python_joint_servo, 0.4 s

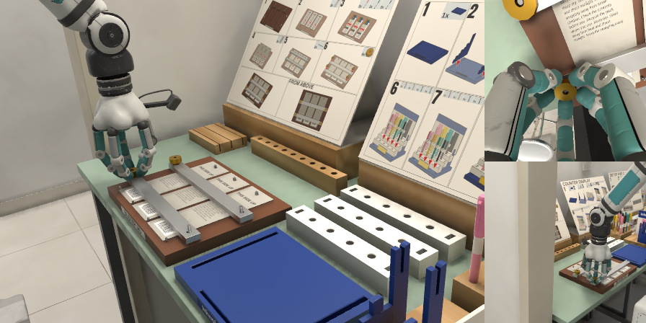R joints -1 8 135 0 36 167, 422 5 50, 0 -1 -100, -97 -24 0, 23, tips 0 -19 146, 19 -6 147, 12 16 147, -11 16 147, -19 -7 147. Torso joints 571. Base. Camera 205 -822 392, 45 81 -39, 85 -52 -9
arm.servo_j([-0.016, 0.139, 2.361, -0.008, 0.636, 2.923])
arm.gripper.move(0.023)
arm.move_thumb(0.000, -0.019, 0.146)
arm.move_index(0.019, -0.006, 0.147)
arm.move_middle(0.012, 0.016, 0.147)
arm.move_ring(-0.011, 0.016, 0.147)
arm.move_little(-0.019, -0.007, 0.147)
torso.move(0.571)
base.move(0.000, 0.000, 0.000)

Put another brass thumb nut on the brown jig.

arm.gripper.move(0.030)
arm.move_thumb(0.000, -0.022, 0.146)
arm.move_index(0.021, -0.007, 0.146)
arm.move_middle(0.014, 0.019, 0.146)
arm.move_ring(-0.013, 0.019, 0.146)
arm.move_little(-0.021, -0.007, 0.146)
